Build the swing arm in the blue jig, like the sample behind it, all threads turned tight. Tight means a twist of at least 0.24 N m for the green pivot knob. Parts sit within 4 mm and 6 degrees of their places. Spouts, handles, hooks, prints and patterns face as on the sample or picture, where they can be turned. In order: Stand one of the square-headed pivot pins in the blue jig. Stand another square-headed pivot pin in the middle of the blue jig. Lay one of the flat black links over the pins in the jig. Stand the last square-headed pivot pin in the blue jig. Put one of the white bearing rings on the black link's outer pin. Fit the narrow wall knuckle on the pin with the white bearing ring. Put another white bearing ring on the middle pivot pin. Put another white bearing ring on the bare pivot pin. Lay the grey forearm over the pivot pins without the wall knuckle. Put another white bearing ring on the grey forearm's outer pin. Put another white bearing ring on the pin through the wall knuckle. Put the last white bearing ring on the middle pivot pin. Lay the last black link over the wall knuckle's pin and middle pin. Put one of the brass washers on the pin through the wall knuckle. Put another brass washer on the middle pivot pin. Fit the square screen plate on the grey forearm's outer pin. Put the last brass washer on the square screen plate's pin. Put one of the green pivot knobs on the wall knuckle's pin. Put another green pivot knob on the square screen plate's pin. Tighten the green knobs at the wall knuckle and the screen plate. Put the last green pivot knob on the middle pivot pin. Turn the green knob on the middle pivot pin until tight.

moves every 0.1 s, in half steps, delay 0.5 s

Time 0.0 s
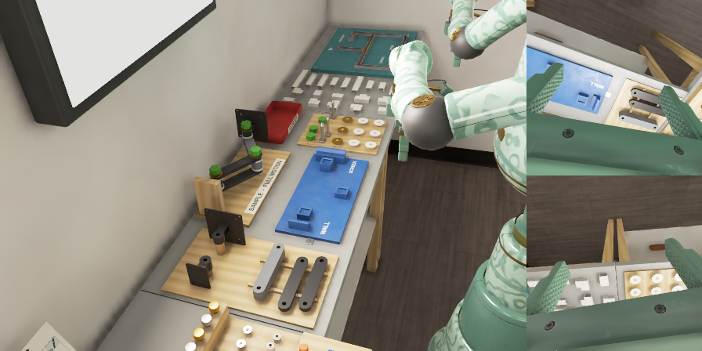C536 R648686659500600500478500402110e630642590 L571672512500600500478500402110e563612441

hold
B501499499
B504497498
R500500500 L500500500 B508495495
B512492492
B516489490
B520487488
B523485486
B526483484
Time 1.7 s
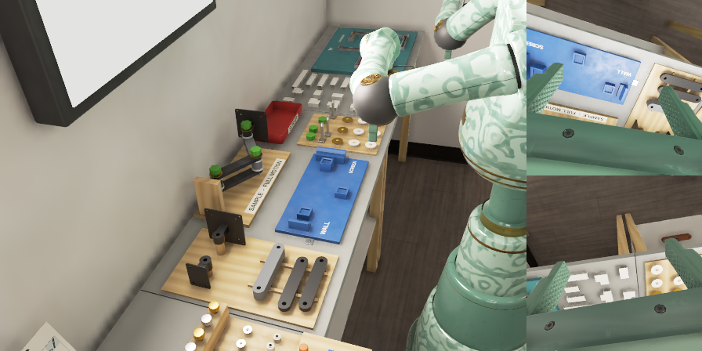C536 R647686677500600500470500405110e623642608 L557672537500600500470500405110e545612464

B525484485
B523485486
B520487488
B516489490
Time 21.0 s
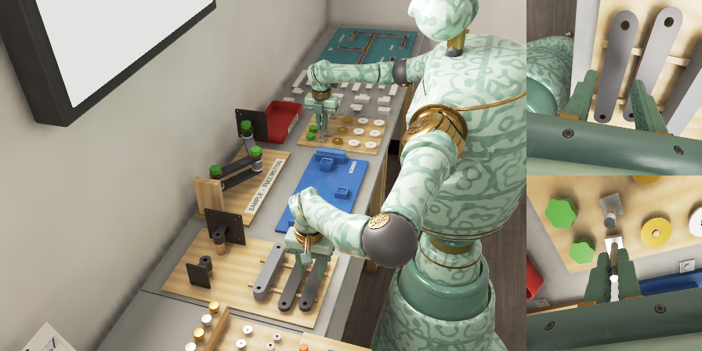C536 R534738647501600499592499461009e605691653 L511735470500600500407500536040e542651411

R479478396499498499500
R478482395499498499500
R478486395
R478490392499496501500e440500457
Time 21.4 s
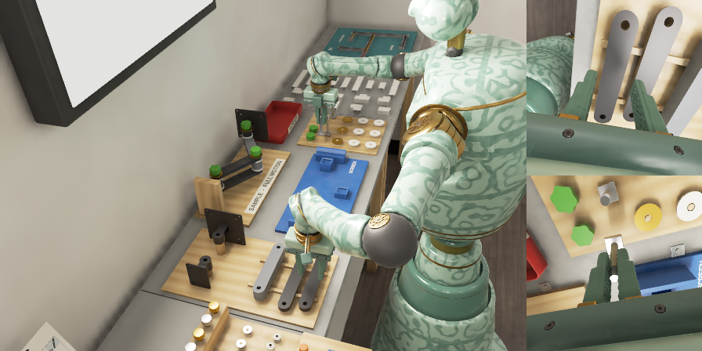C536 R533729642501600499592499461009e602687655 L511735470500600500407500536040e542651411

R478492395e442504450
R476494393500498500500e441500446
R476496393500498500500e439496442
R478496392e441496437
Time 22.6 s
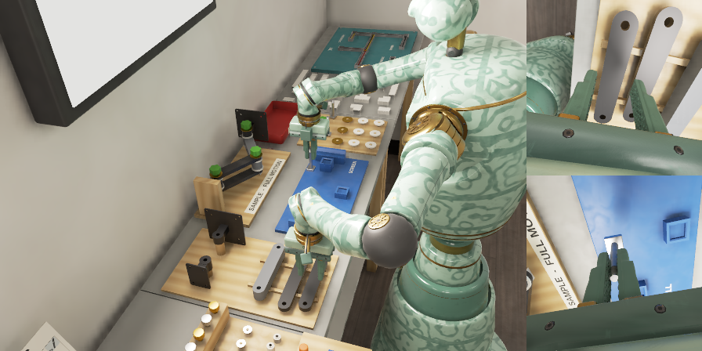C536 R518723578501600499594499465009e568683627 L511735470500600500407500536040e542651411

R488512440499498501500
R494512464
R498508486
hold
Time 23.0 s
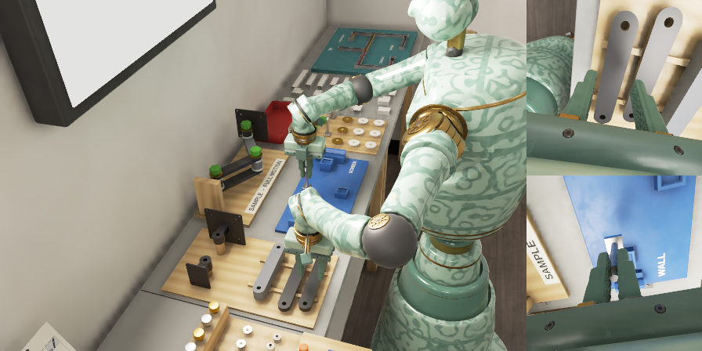C536 R513724556501600500594499466009e559683608 L510735470500600500407500536040e542651412

hold
hold
hold
hold
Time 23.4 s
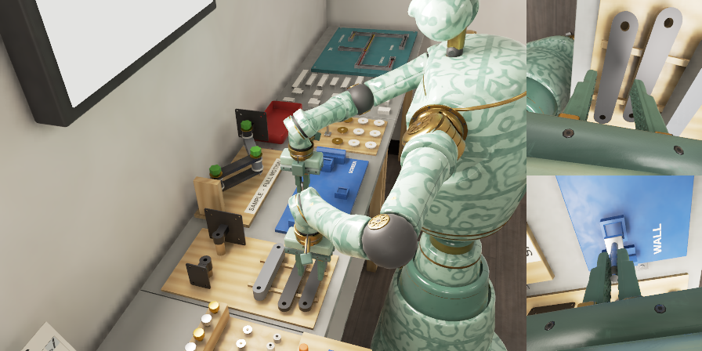C536 R511726542501600500595499467009e557683595 L510735470500600500407500536040e542651412

hold
R504508507
R505518514
R505526514499500499500
R504526510
R503524506
R501518501
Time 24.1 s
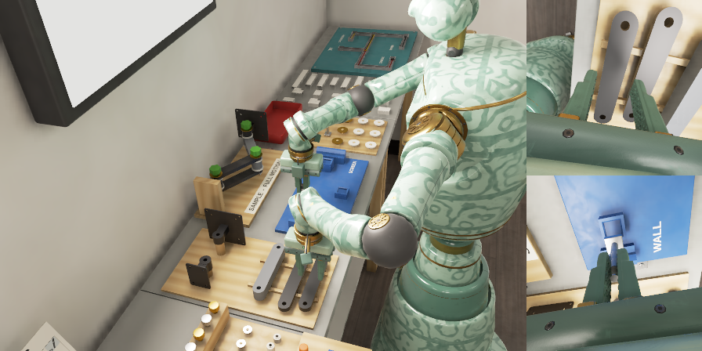C536 R510727542501600499595499467009e558683595 L511735470500600500407500536040e542651411

R500512500
R500508500
R500508500
R503506500
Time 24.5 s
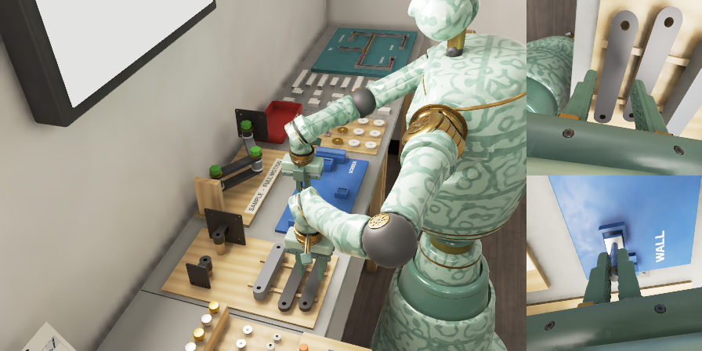C536 R511732544502600499595498467009e559686597 L511735470500600500407500536040e542651412

R503504500
hold
R500500500
hold
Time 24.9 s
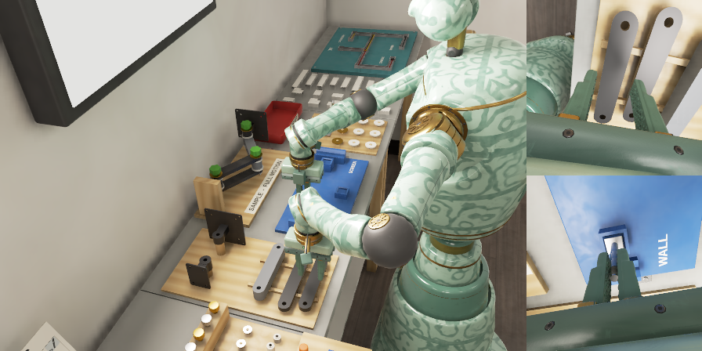C536 R511735544502600499595498467009e560688596 L511735470500600500407500536040e542651411

R500502500500498500531
hold
hold
hold
R500496500
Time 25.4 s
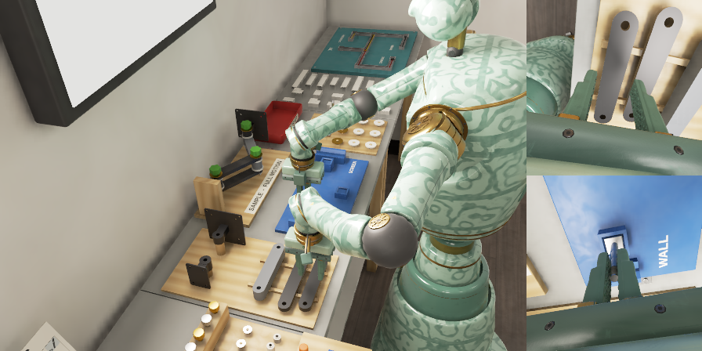C536 R511736544501600499595498467009e560688596 L511735470500600500407500536040e542651412

R501486501
R501472501
R501458501500502500500
R501450501
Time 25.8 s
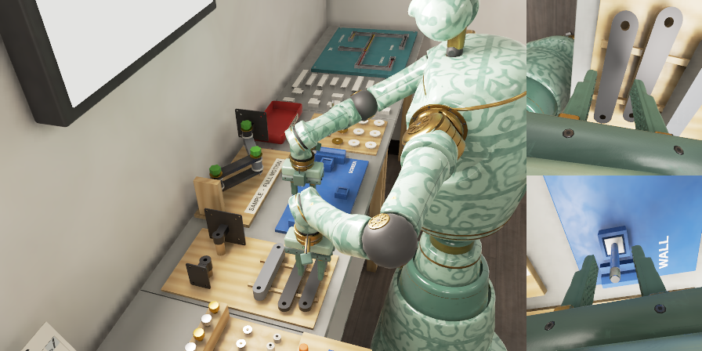C536 R511736544501600499595498468040e560688596 L511735470500600500407500536040e542651412

R504450510
R508456526
R515466554e504490554
R520474583e515496580
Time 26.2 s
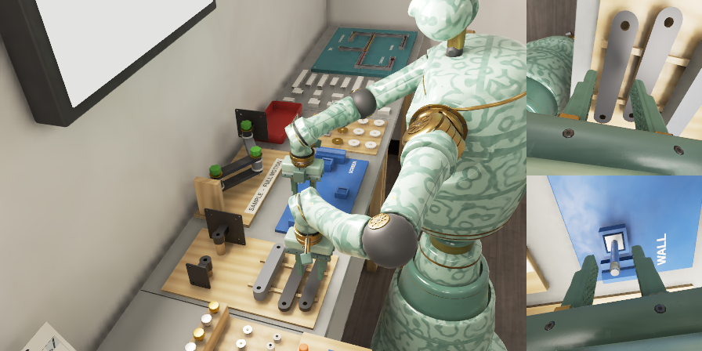C536 R511732544501600499595499468040e560687597 L511735470500600500407500536040e542651412

R525484600e524500593
R528492606e534502594
R528500606e543506589
R528506606e548508583
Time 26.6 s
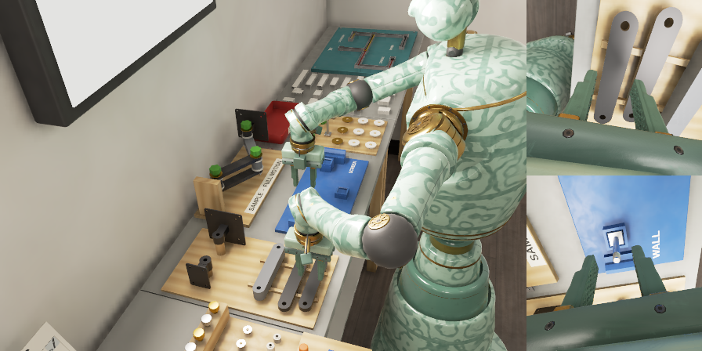C536 R512723548501600499595499468040e558682601 L511735470500600500407500536040e542651411

R528508608501502499500e553510579
R528510608e557510572
R527510607e560510567
R527512607e563510561
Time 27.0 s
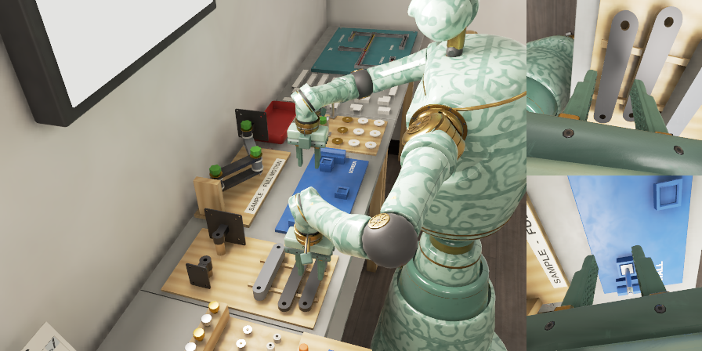C536 R517720568500600499595499468040e562682619 L510735470500600500407500536040e542651411

R528512606e565510554
R528512606e567508547
R528512606e565508543
R527512604e563506537
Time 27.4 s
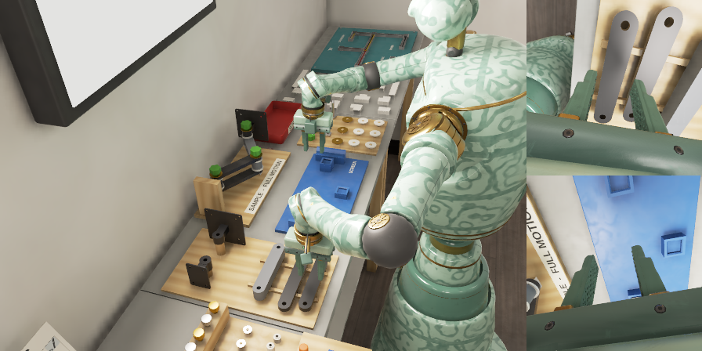C536 R523721590501600499594499467040e573684635 L510735470500600500407500536040e542651411

R525512605500502500500e560504531
R525510605e557502526 L500498500
R528510606e555502523
R527510604e549500520
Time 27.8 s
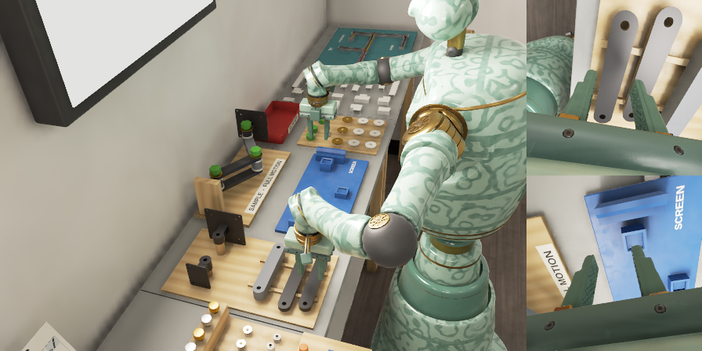C536 R529724612501600499594499467040e587686647 L511735470500600500407500536040e542651411

R524508598e541498517
R523504588e532496514
R517502564
R512500539
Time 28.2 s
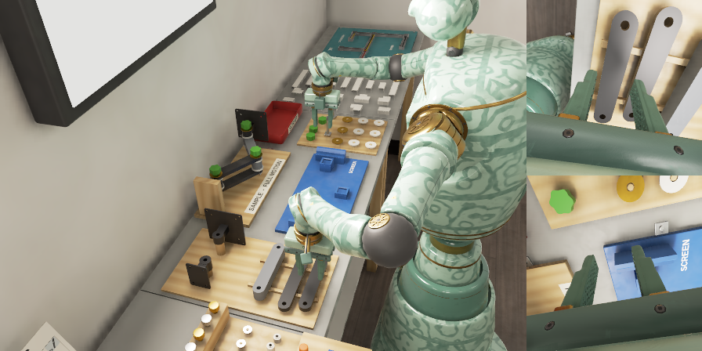C536 R534726634501600498594499466040e600687654 L511735470500600500407500536040e542651411

R505500517
hold
hold
hold
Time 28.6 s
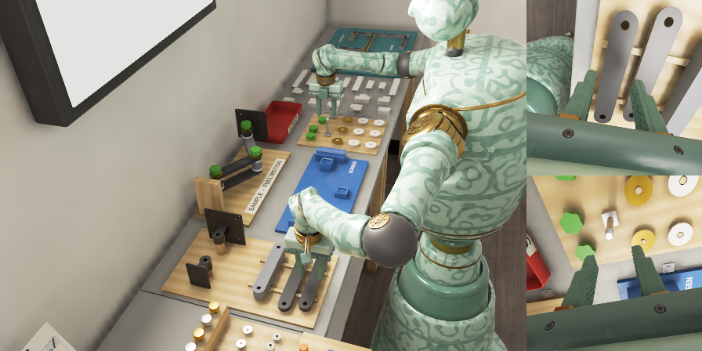C536 R539728654501600499594499466040e609687657 L511735470500600500407500536040e542651411

hold
R500510500
R500524500
R501542499
R501550499
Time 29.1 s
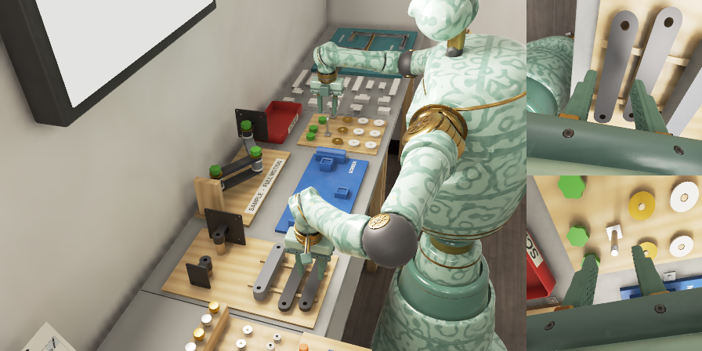C536 R540728657501600499594499466040e611686658 L511735470500600500407500536040e542651411

R501546499
R500534500503500500500
R500518500
hold
hold
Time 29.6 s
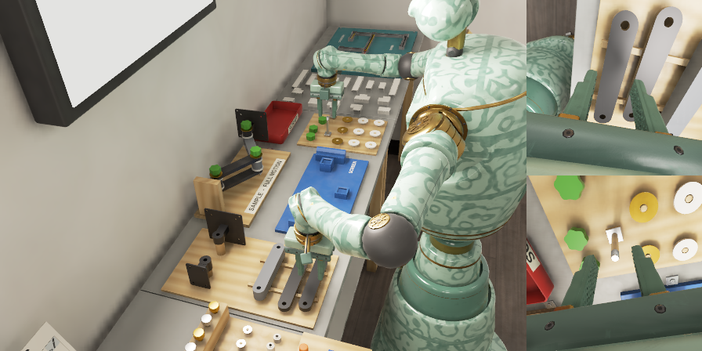C536 R540732657501600499594499466040e611689657 L511735470500600500407500536040e542651411

R501498499500500500460
hold
hold
hold
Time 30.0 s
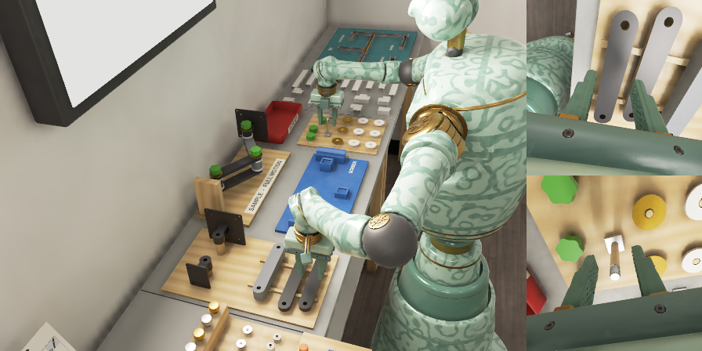C536 R540740657501600500594499466040e611693654 L511735470500600500407500536040e542651411

hold
hold
R500488500 L500512500
R500476494 L500526500
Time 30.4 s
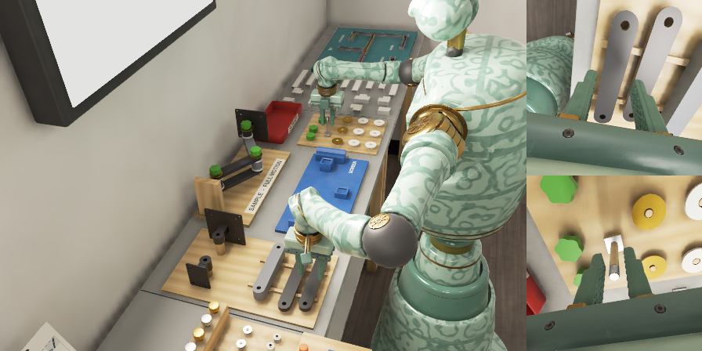C536 R540740657501600500594499466009e611693654 L511735470500600500407500536040e542651411

R501460475 L500546497
R501448452 L500558497
R502450426499502499500 L501554499
R501458408e480486502 L500538500
R502468400497502500500e473494495 L500518500
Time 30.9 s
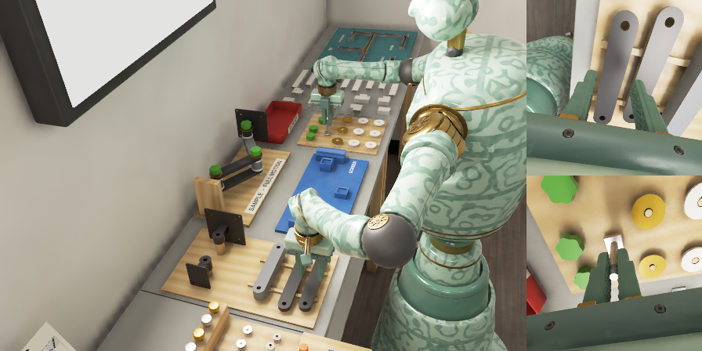C536 R540739657501600500594499466009e611692655 L510736470500600500407500536040e542652412

R502476397 L500504500500498500460
R502484394500502500500
R502486394500502500500 L500498500500500500500
R502490391
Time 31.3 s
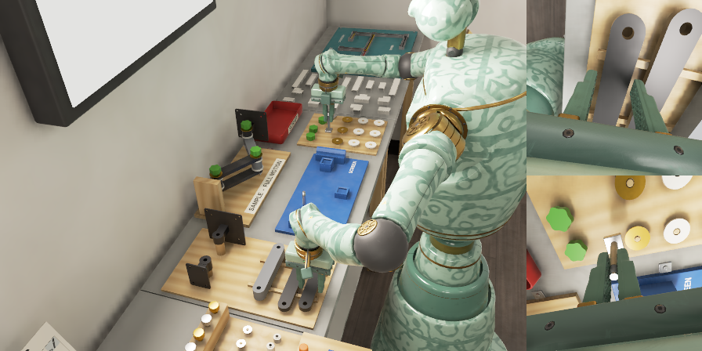C536 R540729645501600500594499465009e610688657 L510747470500600500407500536040e539656414

R503492393e447502473
R503496393499502499500e443504466
R502498394e439502461
R502500394e438502457
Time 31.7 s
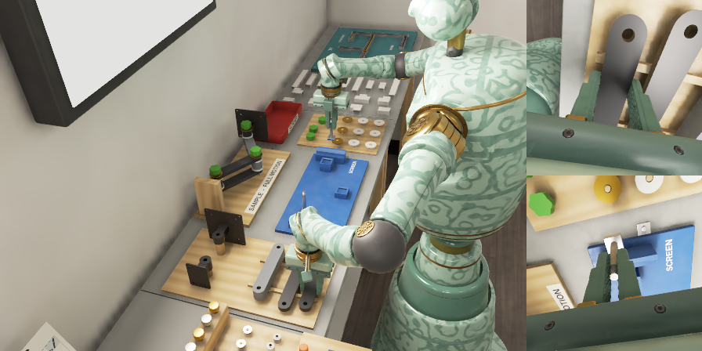C536 R540725624501600500593499464009e604687656 L510748470500600500406500535032e538657414

R502500394499502501500e439504450
R503504393
R503506395
R503508404
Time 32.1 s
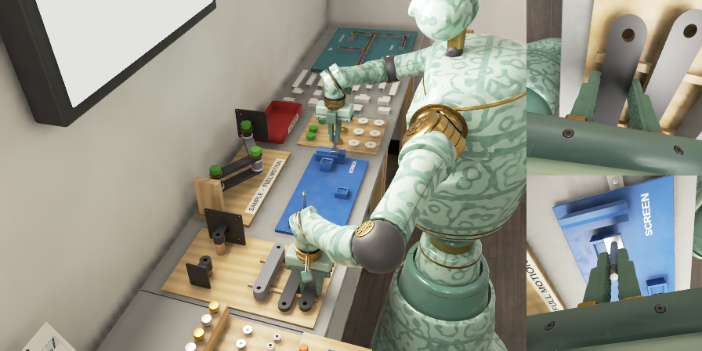C536 R540724602501600500593499463009e593686650 L510748470500600500406500535032e538657414

R501506417e459508439
R502506441500502500500
R503504462
R500502483
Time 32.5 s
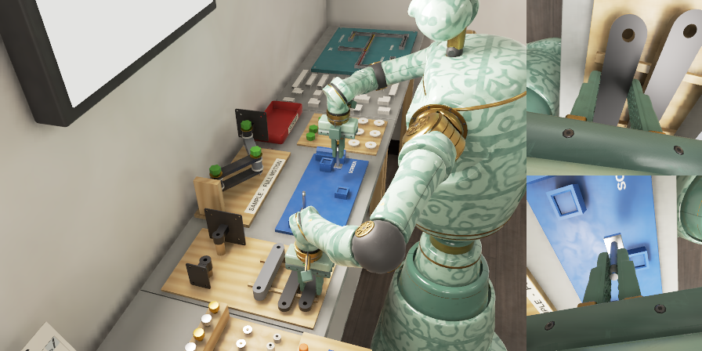C536 R541725580501600500592499462009e580686640 L510748470500600500406500535032e538657414

hold
hold
hold
hold
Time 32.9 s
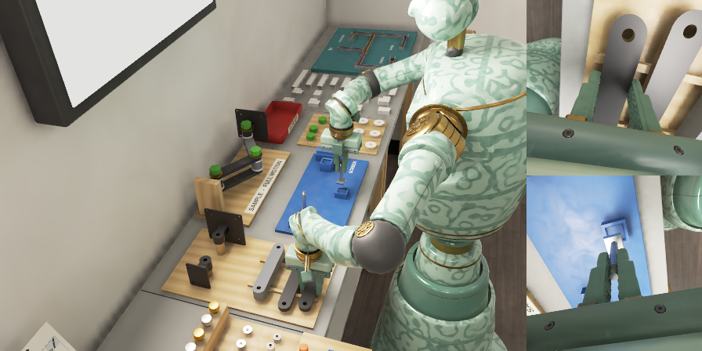C536 R541726565501600501592499461009e571687629 L510748470500600500406500535032e538657414

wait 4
L503496500
hold
hold
hold
R503508506
R505518511
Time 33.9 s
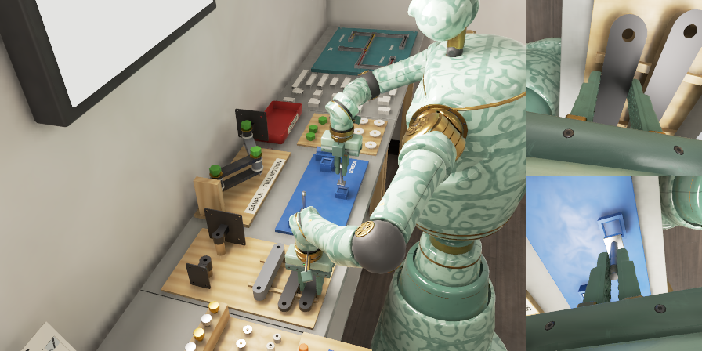C536 R541727563501600500592499461009e570688627 L510748470500600500406500535032e538657414

R505524511
R504526507500498500500
R503522503
R501518501
R500512500e511518495
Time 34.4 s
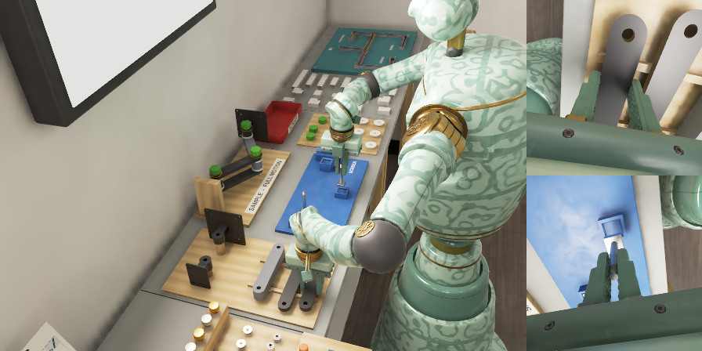C536 R541727564501600500592499461009e570688627 L510748470500600500406500535032e539657414

R500510500e510516496
R500508500
R500506500
hold
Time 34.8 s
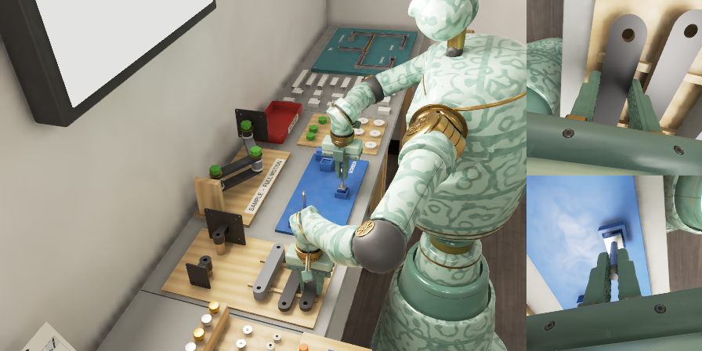C536 R541733565501600500592499462009e574692628 L510748470500600500406500535032e539657414

R503500500499500501500
hold
hold
R500500500500500500531 L500486500
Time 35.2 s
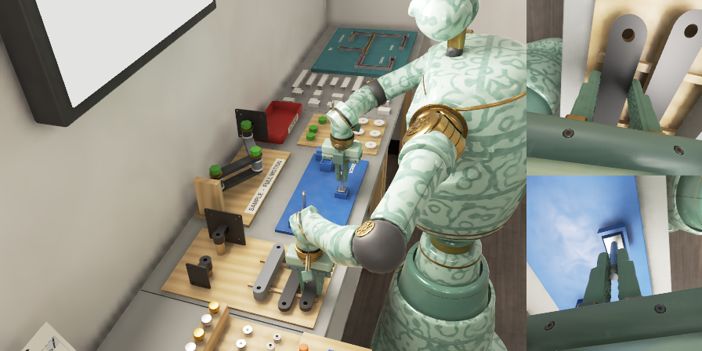C536 R541735566501600500592499462009e575695627 L510748470500600500406500535032e539657414

L501474501
L503464506500502500500
R500498500 L505456514499506499500
R500486500 L509448536500512497500
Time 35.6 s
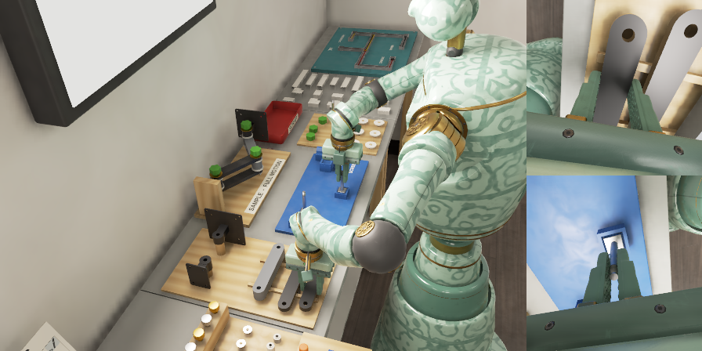C536 R542736566501600500592499462009e576696627 L510748470500600500406500535032e539657414

R500472500 L514444561499518496500
R501458501 L517448583497520497500
R501450504 L518454595497522497500
R502448514 L521462601497522497500e426538567
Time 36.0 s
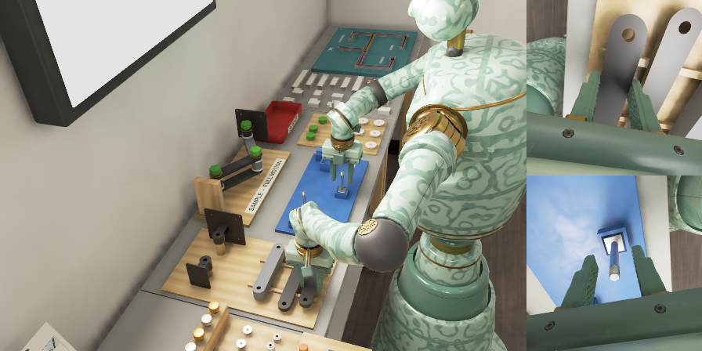C536 R541736566501600500592499462040e576696627 L511744470500600500407500536032e540655413

R503454533500502500500 L522468603499522496500
R505464564e523476550 L521472604499522496500
R504476592499502499500e546488566 L521474604499522496500
R505486608499502499500e563494573 L522476605497522497500
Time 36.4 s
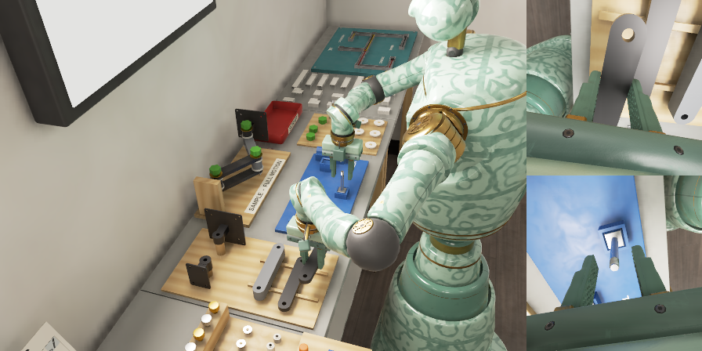C536 R541731566501600500592499462040e573691628 L513733481502600498411503546032e535658417

R507494612500504500500e572496567 L522478605497522497500
R508502613e578500559 L522480605499522496500
R508504613501504499500e578502550 L522482605499522496500
R507508612e574504543 L523486597500520497500
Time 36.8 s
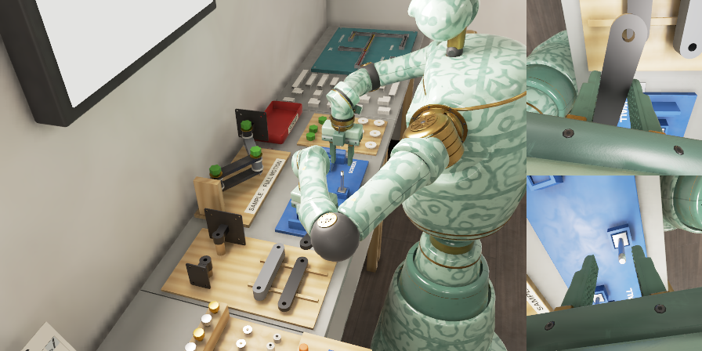C536 R542721572500600500592500461040e573683635 L517727502504600496420506559032e519666433

R505508613e573504536 L519488587499518499500
R507510612501502501500e568504529 L515492563500514497500
R508510611501504501500e563502523 L509494538501508499500
R508512611503504500500e558502517 L504498516501504499500
